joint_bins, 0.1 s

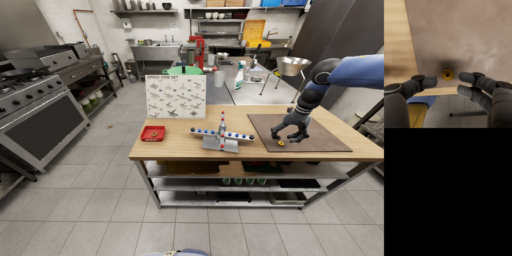R joints 127 56 -131 112 -74 14 -128, 685 -435 906, -1 0 -100, -2 -100 0, 40, tips 0 -32 159, 15 30 160, -15 30 160. Torso joints 585. Base. Camera 139 3 1410, 75 9 -65, 12 -99 -1

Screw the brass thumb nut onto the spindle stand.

127 127 125 128 131 127 129 62 128 127 129 128 127 129 128 127 129 127 128 128 128
